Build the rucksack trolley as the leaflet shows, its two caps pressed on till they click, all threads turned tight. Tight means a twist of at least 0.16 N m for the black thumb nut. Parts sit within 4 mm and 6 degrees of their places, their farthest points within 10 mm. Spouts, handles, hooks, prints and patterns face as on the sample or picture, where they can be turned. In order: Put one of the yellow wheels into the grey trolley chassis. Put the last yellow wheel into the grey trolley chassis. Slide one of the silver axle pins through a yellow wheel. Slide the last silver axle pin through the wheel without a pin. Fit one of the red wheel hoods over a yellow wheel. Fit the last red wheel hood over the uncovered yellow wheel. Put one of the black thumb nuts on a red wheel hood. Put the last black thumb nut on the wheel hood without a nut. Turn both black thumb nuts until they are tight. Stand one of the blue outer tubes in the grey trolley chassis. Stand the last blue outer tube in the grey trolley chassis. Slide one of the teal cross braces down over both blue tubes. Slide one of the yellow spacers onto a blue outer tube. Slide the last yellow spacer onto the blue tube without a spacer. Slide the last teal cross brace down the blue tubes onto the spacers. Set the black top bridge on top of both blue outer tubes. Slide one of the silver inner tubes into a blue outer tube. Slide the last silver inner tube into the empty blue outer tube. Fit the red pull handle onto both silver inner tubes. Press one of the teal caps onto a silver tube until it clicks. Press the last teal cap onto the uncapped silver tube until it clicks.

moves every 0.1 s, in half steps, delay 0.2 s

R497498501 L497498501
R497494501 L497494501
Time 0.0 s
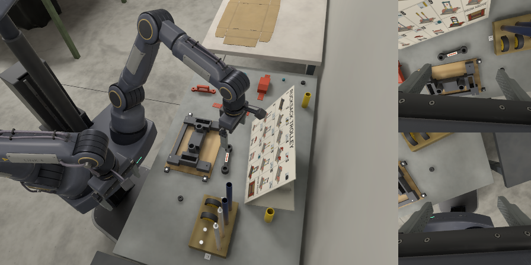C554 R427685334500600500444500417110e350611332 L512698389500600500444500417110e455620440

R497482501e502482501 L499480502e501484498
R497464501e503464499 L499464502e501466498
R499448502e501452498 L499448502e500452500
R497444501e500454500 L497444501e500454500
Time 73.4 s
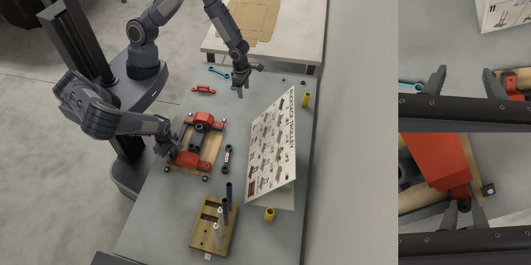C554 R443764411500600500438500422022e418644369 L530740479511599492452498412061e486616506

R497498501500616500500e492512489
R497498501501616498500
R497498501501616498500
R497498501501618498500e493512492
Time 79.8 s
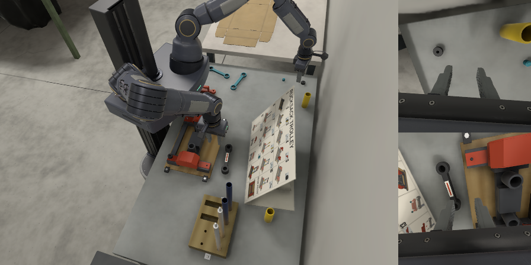C554 R494741412503600498407503537033e454628371 L607756515502600498448499415041e552641527

L527548534502502501500
L512528515
L504510506
hold
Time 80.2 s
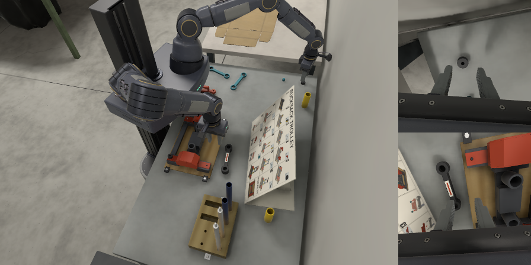C554 R494741412503600498407503537033e454628371 L614766524499600499446499416041e555656530

hold
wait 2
L498496499
hold
hold
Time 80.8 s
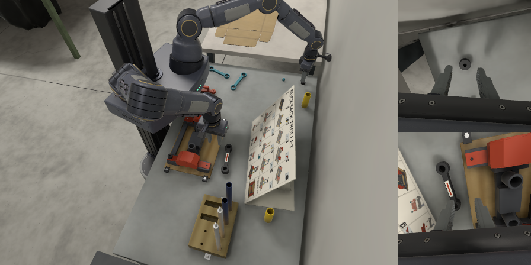C554 R494741412503600498407503537033e454628371 L615766524500600499447499416041e555656530

L498498499
hold
L498500499
L498516499
L498534499503500499500
L498542499
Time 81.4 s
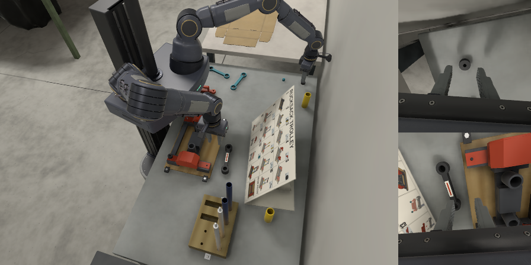C554 R494741412503600498407503537033e454628371 L615766523500600499447499416041e555656530

L498538499
L497522501
hold
hold
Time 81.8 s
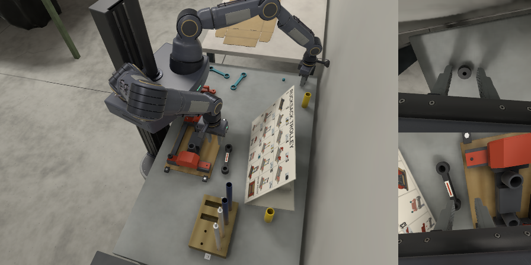C554 R494741412502600498407503537033e454628371 L615774523500600500447500415041e556663528

hold
hold
L498498499500500500460
hold
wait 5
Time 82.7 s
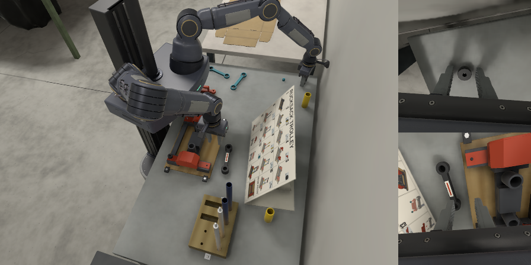C554 R494741412503600498407503537033e454628371 L615774523500600500447500415024e556663528

hold
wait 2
L479484489
L457472474
L432466457
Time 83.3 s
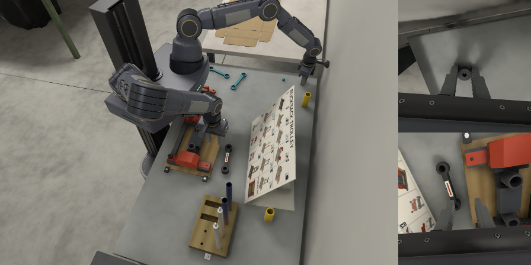C554 R494741412502600498407503537033e454628371 L615774523500600500447500415022e556663528

L417472447
L407476439
L406480438
L405484440
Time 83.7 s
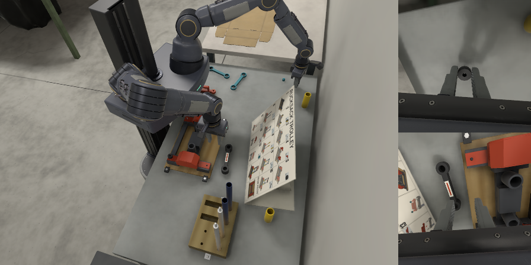C554 R494741412502600498407503537033e454628371 L599768512501600500446501416022e553646523

L406486438
L406490438
L406492438
L405492440
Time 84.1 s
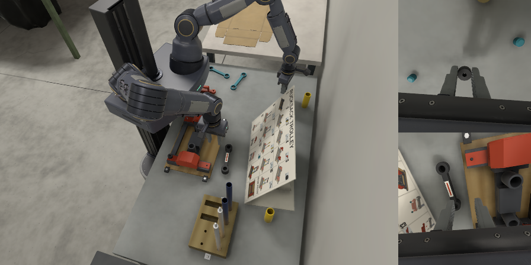C554 R494741412502600498407503537033e454628371 L580766500500600500447501415022e549636513

L408488442
L407484441
L407482441
L423486452
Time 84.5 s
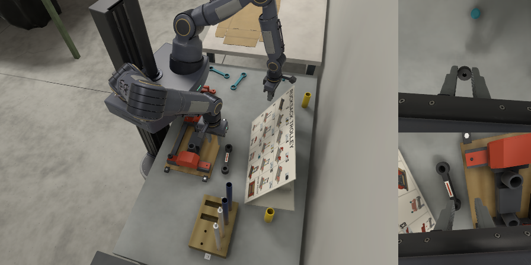C554 R494741412502600498407503537033e454628371 L561763487500600500447500416022e543629499

L439488465
L467494481
L488496494
hold
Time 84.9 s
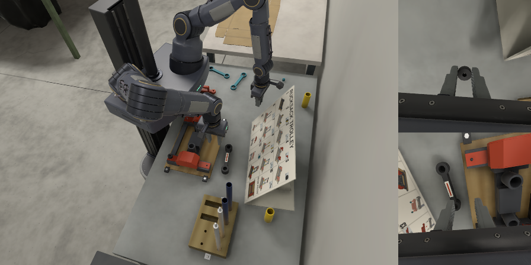C554 R494741412503600498407503537033e454628371 L548761479500600501447501415022e537625488

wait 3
L499500502
hold
hold
L497500501
hold
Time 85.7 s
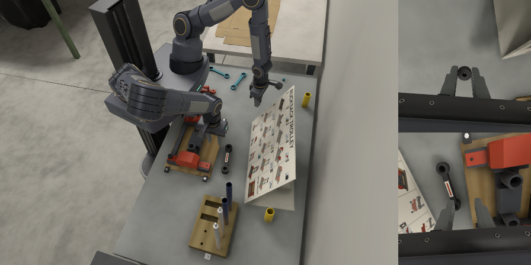C554 R494741412503600498407503537033e454628371 L548761480500600500447500415022e537626489

hold
B495496503
B487489509
B478480516
B470472521
B462466526
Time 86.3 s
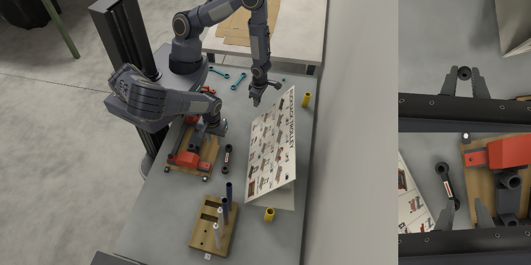C554 R491741412502600498406503535033e450628371 L544762481500600500448500415022e531626490

B456460530
B453456533
B450453536
B450454536
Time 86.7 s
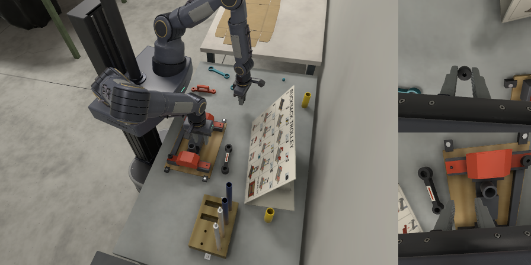C554 R475741413503600498404503528033e437628368 L523761486500600500455500411022e507626494

B451455535
B454458532
B459462529
B465468525
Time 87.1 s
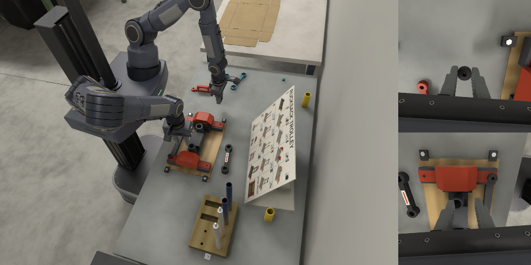C554 R455741412503600499402503518033e422629364 L495761489500600500464500407022e479626496

B473475519
B481483513
B490491507
L501500503
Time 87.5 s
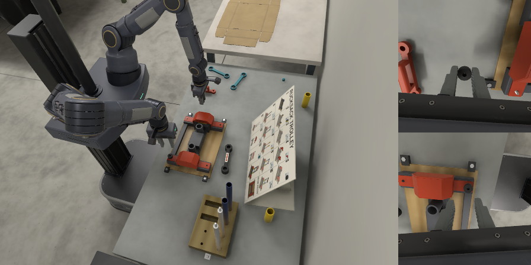C554 R442741410503600499401503512033e413629360 L477761489500600500470500405022e463626495

hold
hold
hold
hold
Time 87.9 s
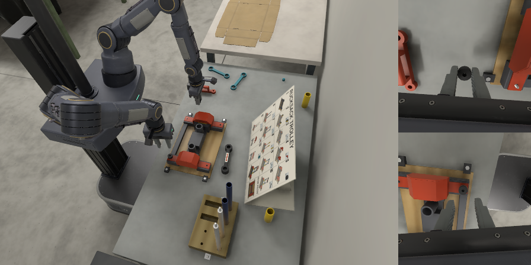C554 R441741410503600499401503511033e413629360 L475762490500600500471500404022e462626496

hold
hold
R499508502500490500508 L488490485502500501500
R501518503500480500500 L474478467503500504500
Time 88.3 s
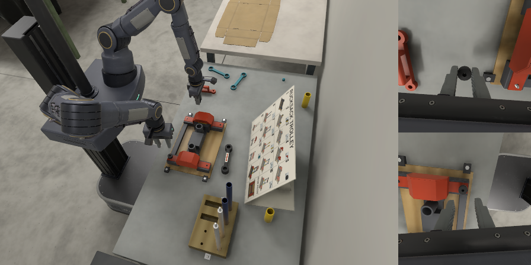C554 R441741410503600499401503511033e413628360 L475761490500600500471500404022e462626495

R502526501499470502500 L458460450504500505500
R502528501499464502500 L453450442504500506500
R501528503499462502500 L453458438
R503528504501460503500 L458478436
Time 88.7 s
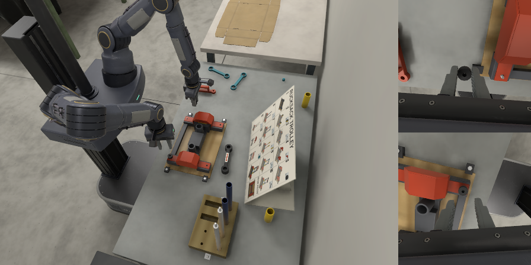C554 R441745410502600499400502495040e415631360 L469756482498600503471502404022e458622490

R504528502501460503500 L466510440499500497500
R504528502500462500500 L472532445496500495500
R500526500500468500500 L482544464496502495500
R498522504499474502500 L489542481496500495500
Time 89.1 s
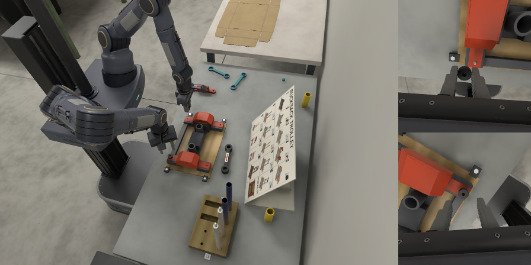C554 R442751411501600500405501468041e418637360 L462754470497600503471502404022e450618479

R499514502 L495528493
R499504502500496500500 L498510499
L499500502
hold
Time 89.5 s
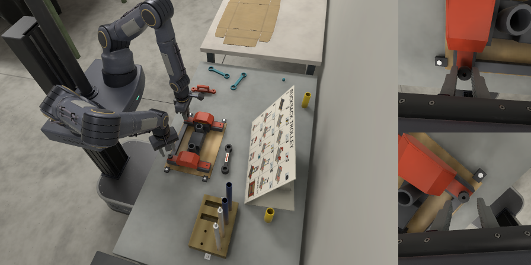C554 R442755411500600500411500454041e421641360 L460761466500600501471500404022e452625471

hold
hold
R499498502
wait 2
L499502502
L498506504
L498508504498500499500
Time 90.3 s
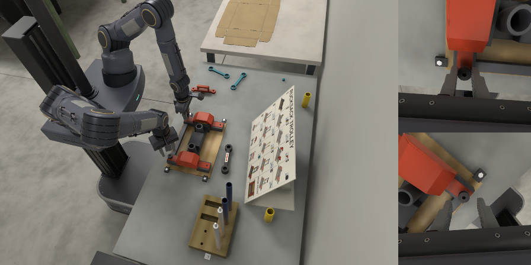C554 R442755411500600500411500454041e420641360 L460761466500600501471500404022e452625472

L499508502
L500508500
L500508500
hold
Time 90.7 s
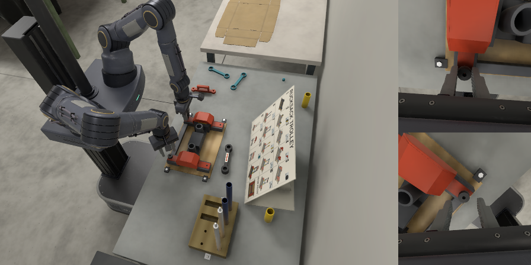C554 R442755411500600500411500454041e420641360 L460763466500600500471500404022e453627472

hold
R499518502
R501536503e516536499
R501544503
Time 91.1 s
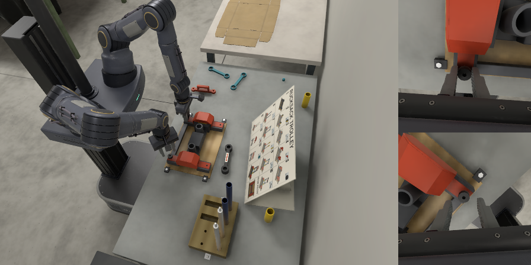C554 R442755411500600500411500454041e420641360 L460764466500600500471500404022e453627471

R499538502
R497524501
hold
hold
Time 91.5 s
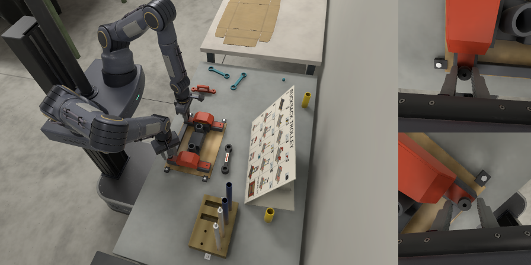C554 R442764411500600500411500454041e424648361 L460764466500600500471500404022e453627471

hold
R499498502500498500460
hold
hold
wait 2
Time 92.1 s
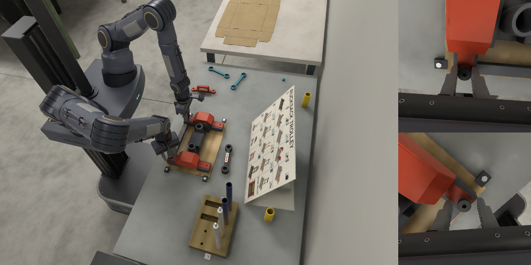C554 R442764411500600500412500453031e424648361 L460764466500600500471500404022e453627471

hold
R500498500500522500500 L499500502500524500500
R500498500501558498500 L499502502500566500500
R500498500501586498500e494508490 L499502502500598500500
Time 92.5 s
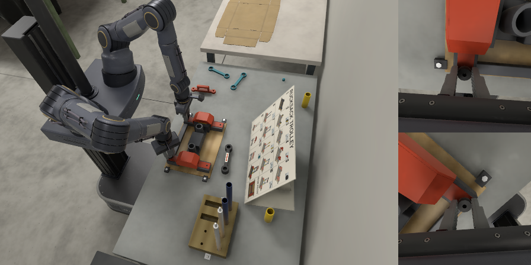C554 R442764411500600500411500454022e424648361 L460764466500600500470500405022e453627471

R498498499500598500500 L499500502500612500500
R498498499500598500500 L499500502500612500500
R498498499498598499500e496508491 L499502502500610500500
R498498499498598499500 L501502503500610500500
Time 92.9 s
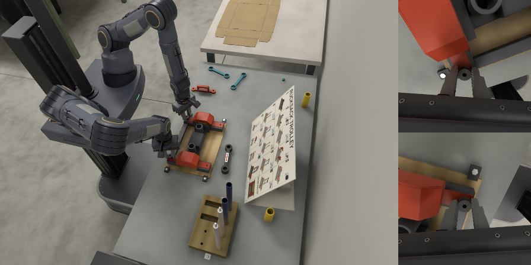C554 R443764411500600500401500512022e424650359 L460764466500600500417500445022e455627474

R497498501500596500500 L501500503500610500500
R497498501500598500500 L501500503500612500500
R497498501500598500500e496510494 L501502503500610500500
R496498500500600500500 L501502503500612500500
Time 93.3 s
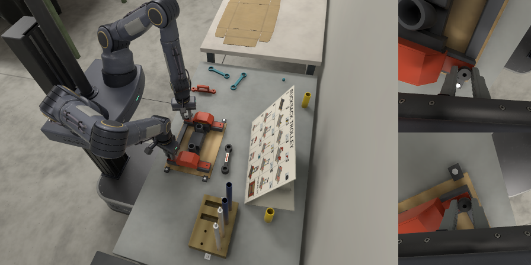C554 R443764411500600500430500572022e423651358 L460764466500600500402500520022e457628477

R496498500500596500500 L501500503500610500500
R496498500500596500500e494512490 L504500502500610500500
R496498503500596500500 L504502502500610500500
R496498503500598500500 L504502502500612500500
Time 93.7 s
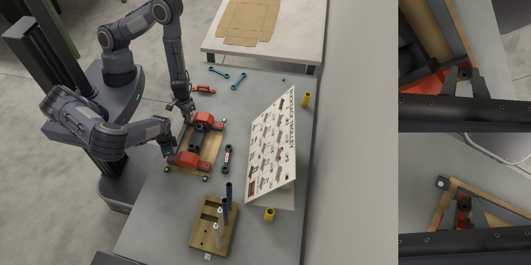C554 R443764411500600500485500599022e422652357 L459764466500600500437500578022e459628482

R496498503500596500500e494514490 L504502502500610500500
R496498503500600500500 L504502500500612500500
R496498503500598500500 L504502500500610500500
R496498503500598500500 L503502499500610500500
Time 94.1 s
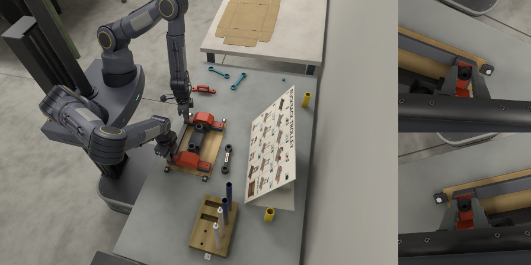C554 R443764411500600500551500586022e421655355 L459764466500600500511500599022e464631491

R496498503500598500500e494514490 L503502499500612500500
R496498503500596500500 L503502499500612500500
R498498504500598500500 L503500499500612500500
R498498504500578500500 L503500499500588500500
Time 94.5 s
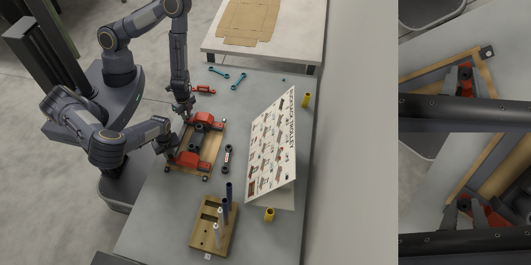C554 R443764411500600500594500534022e420657353 L459764466500600500578500563022e466634497

R498498504501542498500 L501500498500548500500
hold
hold
hold
